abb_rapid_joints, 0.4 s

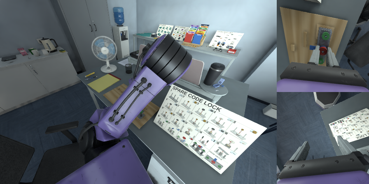R joints 152 27 59 75 12 -136 92, 461 -165 461, 0 0 -100, 0 100 0, 94. L joints 141 -11 -46 127 67 -50 34, 335 445 90, 0 0 -100, -98 -19 0, 25. Torso joints 654. Base. Head 56 42. Camera 97 69 627, 42 62 -67, 83 -56 0
T_ROB_R: MoveAbsJ [151.8,26.8,58.9,75.2,11.6,-136.4,92.1], vmax, fine, tool0;
T_ROB_R: g_MoveTo 94.0;
T_ROB_L: MoveAbsJ [141.2,-10.9,-45.5,127.5,66.9,-50.0,34.4], vmax, fine, tool0;
T_ROB_L: g_MoveTo 24.9;
Set_torso [654.0];
Set_base [0.0,0.0,0.0];
Set_head [56.1,41.9];

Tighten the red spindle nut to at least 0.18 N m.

T_ROB_R: MoveAbsJ [151.7,26.8,58.9,75.2,11.6,-136.4,92.1], vmax, fine, tool0;
T_ROB_L: MoveAbsJ [147.2,-4.6,-41.7,127.5,54.2,-43.2,-12.3], vmax, fine, tool0;
T_ROB_L: g_MoveTo 0.0;
